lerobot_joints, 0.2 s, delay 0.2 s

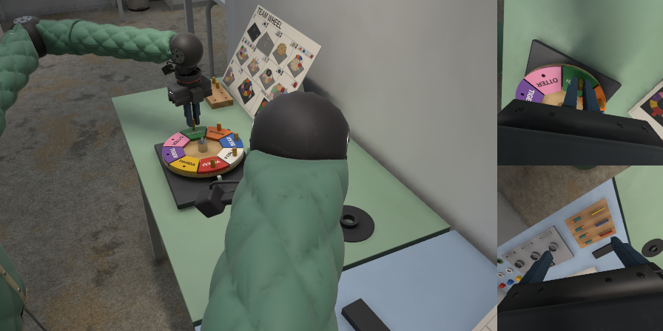R joints 119 59 -91 119 -65 103 -110, 598 -266 287, 0 0 -100, 11 99 0, 110. L joints 123 82 -117 122 97 -92 -30, 590 488 82, 0 0 -100, 94 35 0, 11. Torso joints 489. Base. Camera 474 -559 706, 20 77 -60, 97 -26 -1
{"right_j1.pos": 119.2, "right_j2.pos": 58.5, "right_j3.pos": -91.0, "right_j4.pos": 119.3, "right_j5.pos": -64.9, "right_j6.pos": 102.9, "right_j7.pos": -110.2, "right_grip.pos": 100, "left_j1.pos": 123.1, "left_j2.pos": 81.6, "left_j3.pos": -116.7, "left_j4.pos": 121.6, "left_j5.pos": 97.0, "left_j6.pos": -92.4, "left_j7.pos": -30.3, "left_grip.pos": 10, "t1.pos": 488.9, "forward.pos": 0.0, "left.pos": 0.0, "turn_left.pos": 0.0}

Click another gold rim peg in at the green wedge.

{"right_j1.pos": 119.2, "right_j2.pos": 58.5, "right_j3.pos": -91.0, "right_j4.pos": 119.3, "right_j5.pos": -64.9, "right_j6.pos": 102.9, "right_j7.pos": -110.2, "right_grip.pos": 100, "left_j1.pos": 122.8, "left_j2.pos": 81.7, "left_j3.pos": -116.8, "left_j4.pos": 121.8, "left_j5.pos": 96.7, "left_j6.pos": -92.1, "left_j7.pos": -30.3, "left_grip.pos": 0, "t1.pos": 488.8, "forward.pos": 0.0, "left.pos": 0.0, "turn_left.pos": 0.0}
